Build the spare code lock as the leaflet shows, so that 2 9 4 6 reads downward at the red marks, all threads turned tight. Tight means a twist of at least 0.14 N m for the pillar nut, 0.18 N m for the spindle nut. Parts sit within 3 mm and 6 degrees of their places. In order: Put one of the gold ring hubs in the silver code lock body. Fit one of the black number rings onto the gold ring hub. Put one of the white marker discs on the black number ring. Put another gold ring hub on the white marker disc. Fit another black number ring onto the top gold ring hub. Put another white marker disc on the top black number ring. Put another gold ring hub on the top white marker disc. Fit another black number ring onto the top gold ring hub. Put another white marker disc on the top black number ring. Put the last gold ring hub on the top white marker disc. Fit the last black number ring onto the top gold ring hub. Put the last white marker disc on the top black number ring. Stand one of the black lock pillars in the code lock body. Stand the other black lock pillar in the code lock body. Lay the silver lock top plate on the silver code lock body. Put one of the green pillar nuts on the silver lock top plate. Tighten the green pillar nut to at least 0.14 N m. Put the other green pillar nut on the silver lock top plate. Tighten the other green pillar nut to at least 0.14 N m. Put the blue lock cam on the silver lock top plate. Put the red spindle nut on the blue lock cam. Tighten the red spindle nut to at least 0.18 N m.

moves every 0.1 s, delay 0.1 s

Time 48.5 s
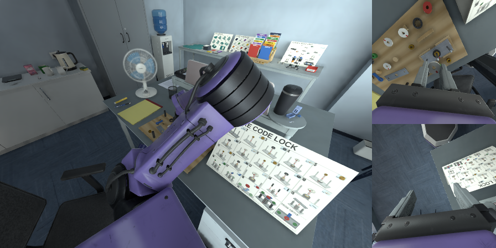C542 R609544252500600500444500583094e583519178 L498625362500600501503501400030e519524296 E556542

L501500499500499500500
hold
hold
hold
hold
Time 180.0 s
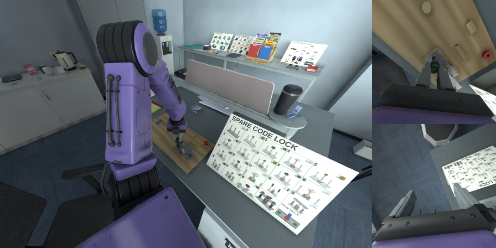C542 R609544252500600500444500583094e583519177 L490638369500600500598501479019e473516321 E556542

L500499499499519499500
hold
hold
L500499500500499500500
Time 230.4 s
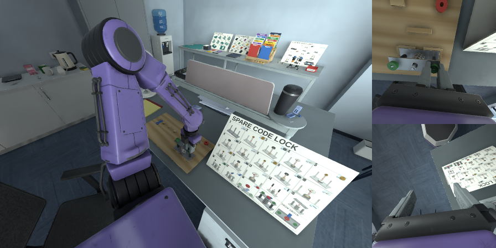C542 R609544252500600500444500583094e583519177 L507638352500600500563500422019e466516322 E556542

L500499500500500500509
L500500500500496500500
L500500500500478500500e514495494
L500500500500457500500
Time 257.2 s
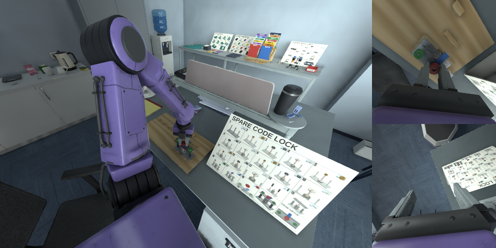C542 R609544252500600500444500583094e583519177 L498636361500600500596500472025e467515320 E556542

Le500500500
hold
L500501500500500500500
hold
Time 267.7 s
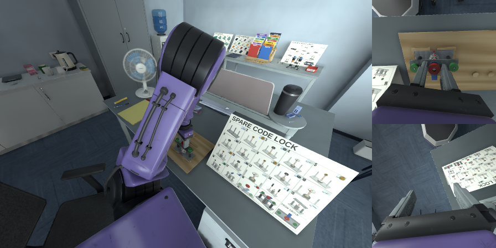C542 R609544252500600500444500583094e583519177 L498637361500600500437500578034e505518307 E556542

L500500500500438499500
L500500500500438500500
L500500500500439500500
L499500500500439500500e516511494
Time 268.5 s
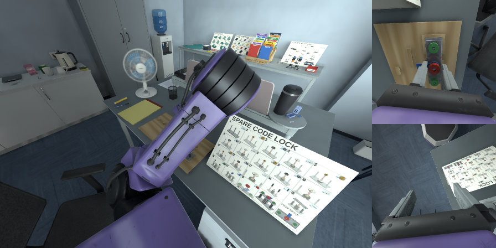C542 R609545252500600500444500583094e583519177 L498637361500600500422500438034e518525302 E556542

L500500500500439500500e497498501
L500500500500439500500
L500500500500450500500e499499500
L500500500500471500500
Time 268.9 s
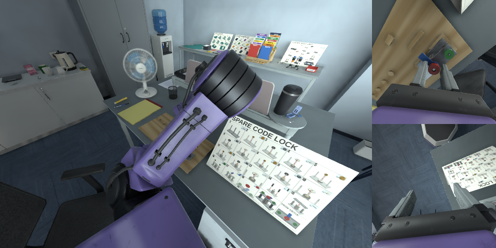C542 R609544252500600500444500583094e583519177 L498637361500600500489500401034e518525302 E556542

Le494495503
hold
hold
L500501500500500500500
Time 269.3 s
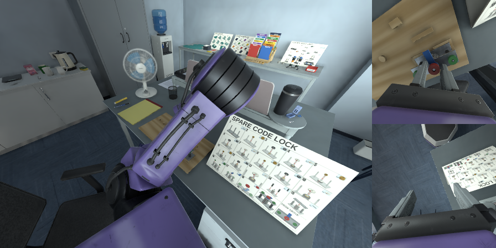C542 R609544252500600500444500583094e583519177 L498637361500600500514500401034e517525303 E556542

L500500500500500500466
hold
hold
hold
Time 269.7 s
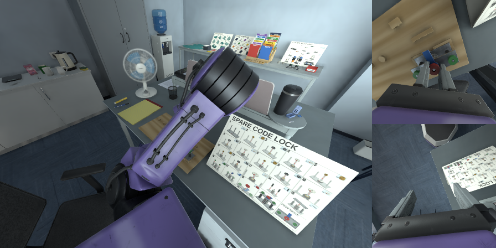C542 R609545252500600500444500583094e583519177 L498637361500600500514500401025e517525303 E556542

L500500500500512500500
L500500500500532500500
L500500500500551500500e487491504
L499500500500560499500
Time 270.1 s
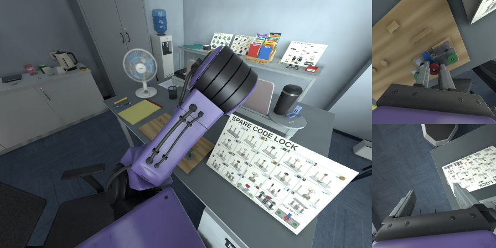C542 R609545252500600500444500583094e583519177 L498637361500600500499500400025e515524303 E556542

L499500500500561500500
L500500500500561500500e482490507
L500500500500562500500
L500500500500562500500
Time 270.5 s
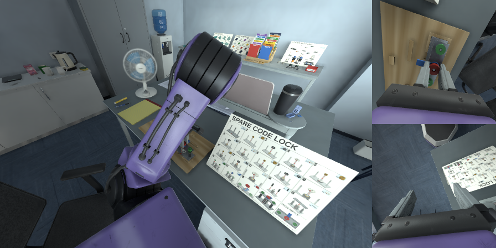C542 R609544252500600500444500583094e583519178 L498637361500600500430500428025e509520306 E556542

L500500500500562500500
L500500500499561500500
L500499500499561500500e477493509
L500499500499561500500
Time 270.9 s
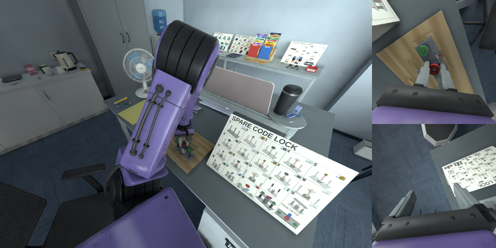C542 R609545252500600500444500583094e583519177 L498637361500600500400500499025e500516309 E556542

L500499500500562500500
L500500500500562499500
L500499500500562499500
L500499500500561500500
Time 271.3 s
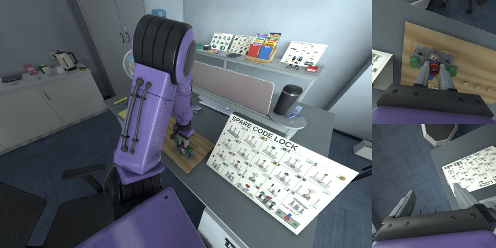C542 R609545252500600500444500583094e583519177 L498637361500600500436500577025e488514314 E556542

L500499500500561500500
L500499500500561500500
L500499499500561500500e473501509
L500499499500561499500
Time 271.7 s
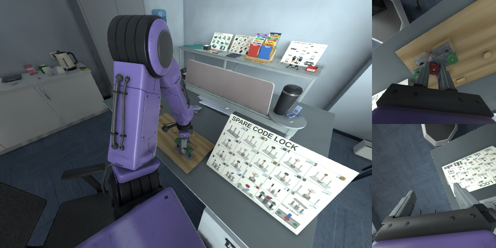C542 R609545252500600500444500583094e583519177 L498637361500600500499500600025e480513316 E556542

L500499499499561500500
L501499499499562500500e477504508
L501499499499562500500e487503504
L500499499500561499500e496501501
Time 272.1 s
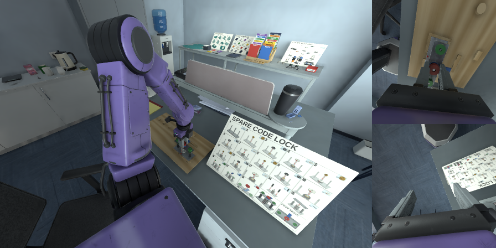C542 R609545252500600500444500583094e584519177 L498637361500600500570500571025e471514319 E556542

L500499499500561500500e497500500
L500499499500561500500e493501502
L500499499500562500500e488503504
L500499499500562500500e491502503
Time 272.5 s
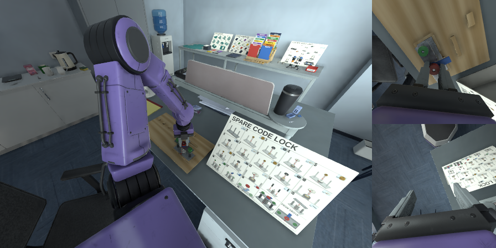C542 R609545252500600500444500583094e583519177 L498637361500600500600500501025e468515320 E556542

L500499500500550500500e495501501
L500499500500529500500
hold
hold
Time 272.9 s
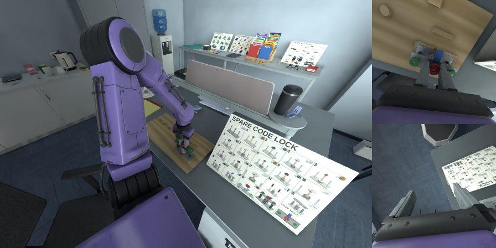C542 R609545252500600500444500583094e583519177 L498637361500600500580500440025e466516321 E556542

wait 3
L500498500
hold
hold
L500498500500500500510
L500498499500500500509
hold
L500498499
hold
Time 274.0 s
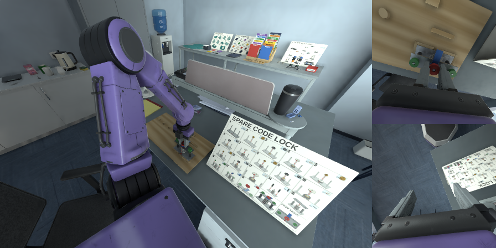C542 R609544252500600500444500583094e583519177 L498637361500600500580500440025e466515321 E556542

hold
L500499500500496500500
L500500500500478500500
L500500500500458500500
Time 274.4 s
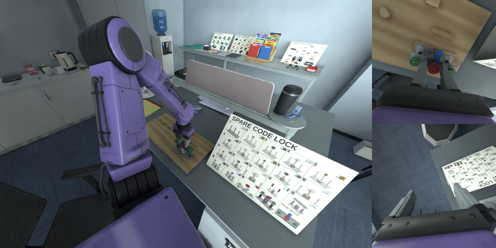C542 R609545252500600500444500583094e583519177 L498637361500600500582500443034e466515321 E556542

L500500499499443500500e532494490
L500500499500439500500
L500500500500438500500
L500500500500439500500
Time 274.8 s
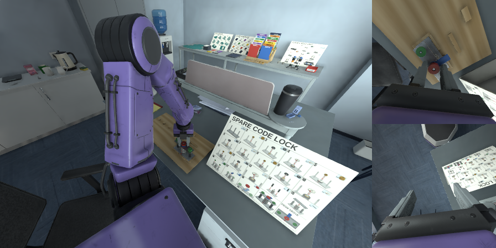C542 R609545252500600500444500583094e583519177 L498637361500600500600500509034e476513318 E556542

L500500501500439500500
L500500500500439500500
L500500500500439500500e530503489
L500499500499439500500
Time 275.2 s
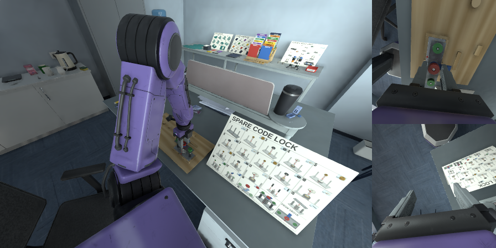C542 R609545252500600500444500583094e583519177 L498637361500600500564500577034e486513314 E556542

L500499500499439500500
L500500500500439500500
L500500500500439500500e528507490
L499500500500439500500
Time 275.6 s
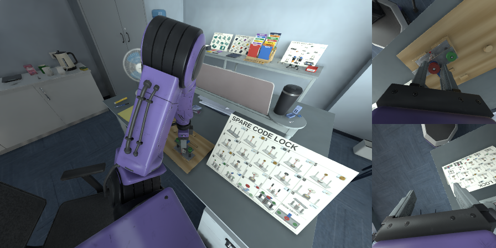C542 R609544252500600500444500583094e583519177 L498637361500600500491500600034e496515310 E556542

L500500500500439500500
L500500500500439500500
L500500500500439500500e523511491
L500500500500439500500
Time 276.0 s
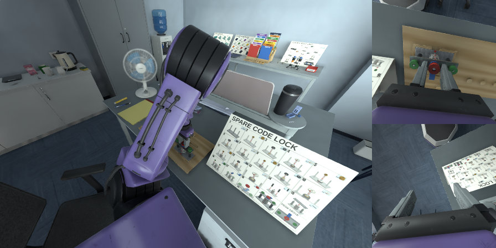C542 R609545252500600500444500583094e583519177 L498637361500600500423500564034e505518307 E556542

L500500500500438500500
L500500500500438500500e519511493
L500500500500439500500
L500500500500439499500e517511494
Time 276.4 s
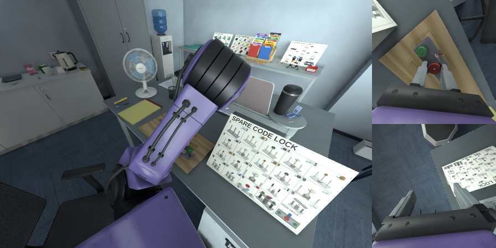C542 R609544252500600500444500583094e583519177 L498637361500600500400500491034e513522304 E556542

L500500500500439499500
L499500500500442500500e505504498
L500500499500460500500
L500500500500481500500
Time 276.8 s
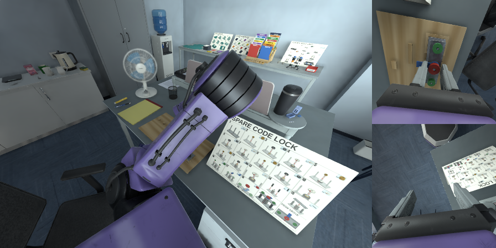C542 R609545252500600500444500583094e583519177 L498637361500600500433500425034e518525302 E556542

hold
hold
hold
L500500500500500500466
hold
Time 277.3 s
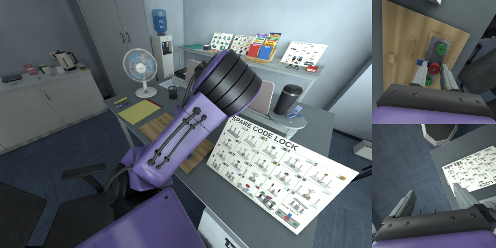C542 R609544252500600500444500583094e583519177 L498637361500600500440500420033e518525302 E556542

hold
hold
L500500500500512500500
L500500500500533500500
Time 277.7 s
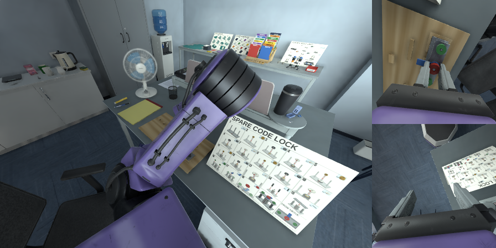C542 R609544252500600500444500583094e583519177 L498637361500600500440500420025e518525302 E556542

L500500500500551500500
L500500500500559500500
L500500500500561500500e483489507
L500500500500562500500
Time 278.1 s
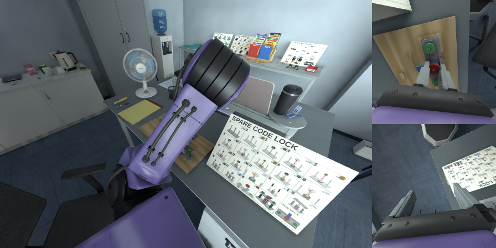C542 R609544252500600500444500583094e583519178 L498637361500600500405500470025e513522304 E556542

L500500500500562500500
L500500500500562500500
L500500500500562500500e478491508
L500500500500561500500
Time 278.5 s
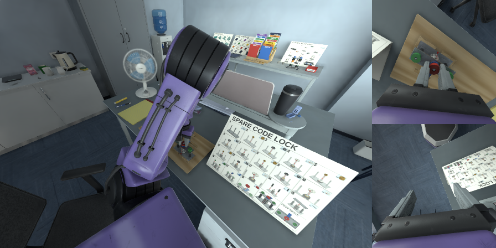C542 R609545252500600500444500583094e584519177 L498637361500600500417500555025e503517308 E556542

L500500500500561500500
L500500500500561500500
L501500500500562500500e475494509
L501500500500562500500
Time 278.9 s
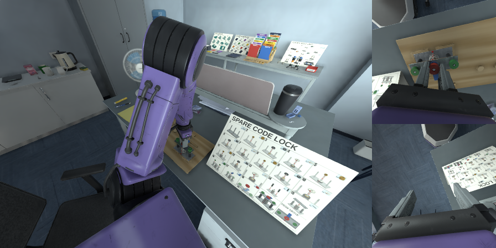C542 R609545252500600500444500583094e583519177 L498637361500600500470500595025e496515310 E556542

L501500500500562500500
L501500500499561499500
L500500500499561499500e472498510
L500500500499561499500
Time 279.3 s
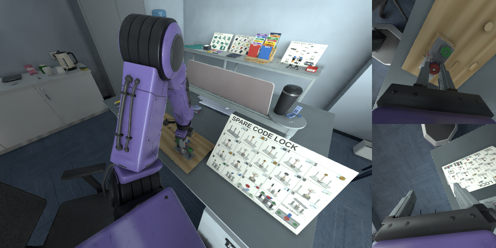C542 R609545252500600500444500583094e583519177 L498637361500600500547500588025e487513314 E556542

L500500500500561499500
L500500500500561500500
L500500500500561500500
L500500500500562500500
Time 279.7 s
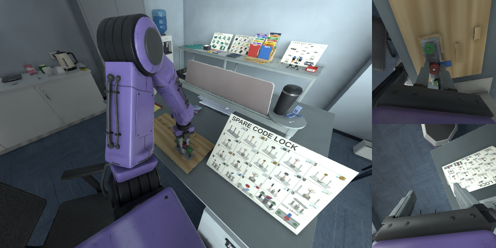C542 R609544252500600500444500583094e583519177 L498637361500600500595500530025e477513317 E556542

L500500499499562500500e471506510
L500500499499561500500e482504506
L500500499500549500500e493502502
L500500499500529500500
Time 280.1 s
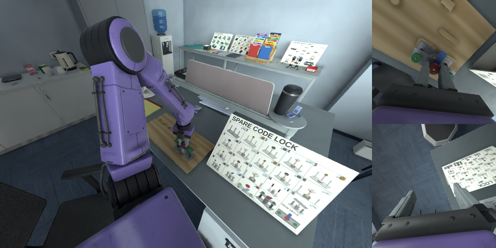C542 R609544252500600500444500583094e584519177 L498637361500600500589500454025e467515321 E556542

hold
hold
hold
L500499500499499500510
L500499500499499500509
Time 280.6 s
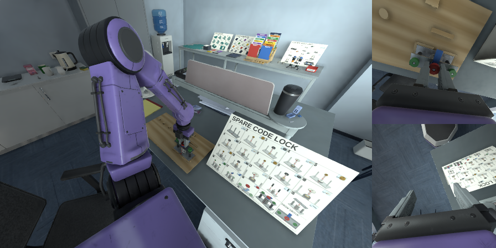C542 R609544252500600500444500583094e583519177 L498637361500600500580500440025e466515321 E556542

hold
L500500500500500500500
L500500500500497500500
L500500500500478500500
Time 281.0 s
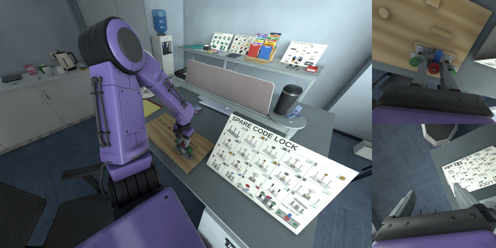C542 R609544252500600500444500583094e583519177 L498637361500600500580500440034e465516321 E556542

L500500500500457500500
L500500500500443500500e533493489
L500500499500439500500
L500500500500439501500
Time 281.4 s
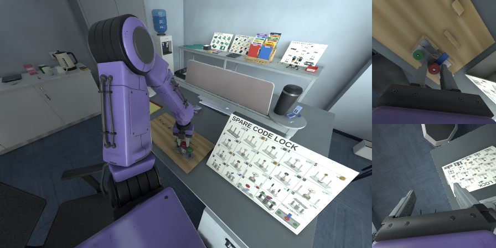C542 R609544252500600500444500583094e583519177 L498637361500600500599500489034e472514319 E556542

L500500500500439500500
L500500500500439500500
L500500500500439500500
L500500500500439500500e530502490
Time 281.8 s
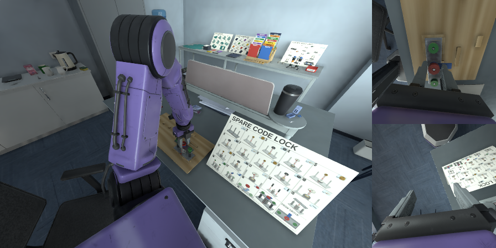C542 R609544252500600500444500583094e583519177 L498637361500600500578500563034e483513315 E556542

L500499500500439500500
L500500500500439500500
L500500500500439500500
L500500500500439500500e527508490
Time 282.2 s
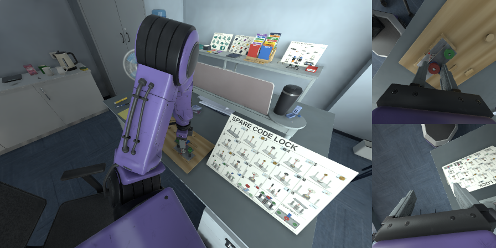C542 R609545252500600500444500583094e583519177 L498637361500600500511500599034e493514311 E556542

L500500500499439500500
L500500500499439500500
L500500500500439500500e525510491
L500500500500439500500
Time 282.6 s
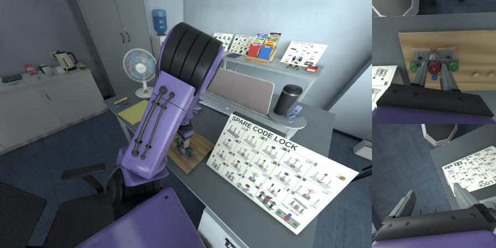C542 R609544252500600500444500583094e583519177 L498637361500600500430500572034e505518307 E556542

L500500499500438500500
L500500500500438500500e520511492
L500500500500439500500
L500500500500439500500
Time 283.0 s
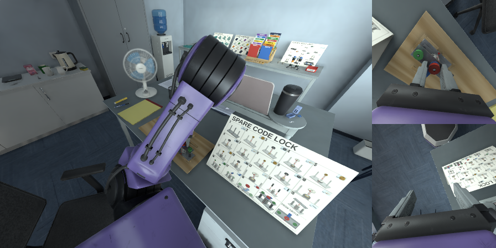C542 R609544252500600500444500583094e583519177 L498637361500600500400500501034e513522304 E556542

L500499500500439500500e516510494
L500500500500438500500
L500500500500442500500
L500501500500460500500e501501500
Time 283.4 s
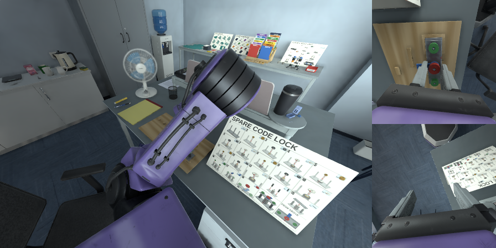C542 R609545252500600500444500583094e583519177 L498637361500600500422500438034e517525302 E556542

hold
hold
hold
hold
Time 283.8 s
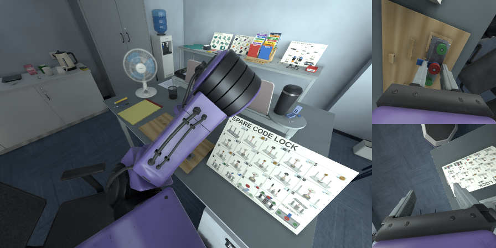C542 R609544252500600500444500583094e584519177 L498637361500600500440500420034e518525302 E556542

L500500499500500500466
hold
hold
L500500500
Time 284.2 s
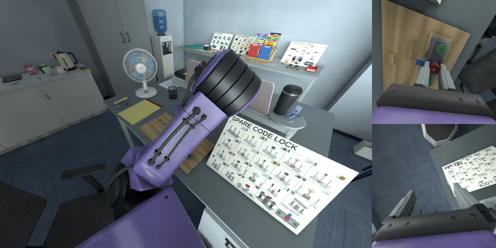C542 R609545252500600500444500583094e583519177 L498637361500600500440500420025e518525302 E556542

L500500500500512500500
L500500500500532500500
L500500500500551500500
L500500500500559500500
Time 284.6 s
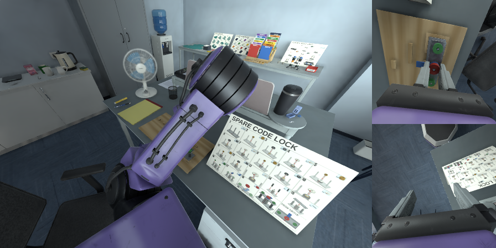C542 R609545252500600500444500583094e583519177 L498637361500600500417500444025e515523304 E556542

L500500500500561500500
L500500500500562500500e482490507
L500500500500562500500
L500500500500562500500
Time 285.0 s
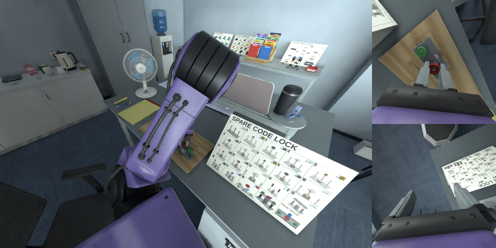C542 R609545252500600500444500583094e583519177 L498637361500600500400500509025e509520306 E556542

L500500500500561500500
L500500500500561500500
L500500500500561500500e477493508
L500500500500562500500
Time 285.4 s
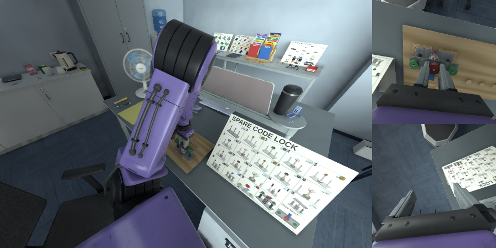C542 R609545252500600500444500583094e583519177 L498637361500600500436500576025e501516309 E556542

L501500500500562500500
L501500500500561500500
L500500500500561500500
L500500500500561500500
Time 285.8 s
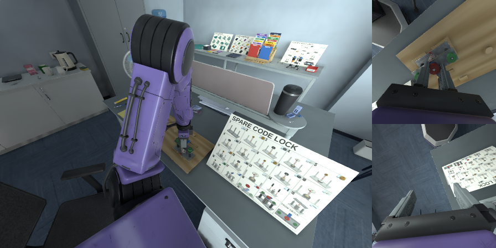C542 R609544252500600500444500583094e583519177 L498637361500600500508500600025e492514312 E556542

L500500500500561500500e473498510
L501500500500561500500
L501500500499562500500
L500500500499562499500
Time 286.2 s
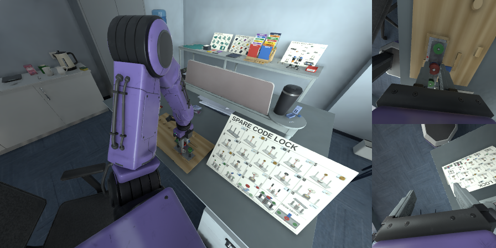C542 R609545252500600500444500583094e584519177 L498637361499600500582500557025e479514317 E556542

L500500499499562499500e469504510
L500500499500562499500
L500500499500552500500
L500500500500532500500
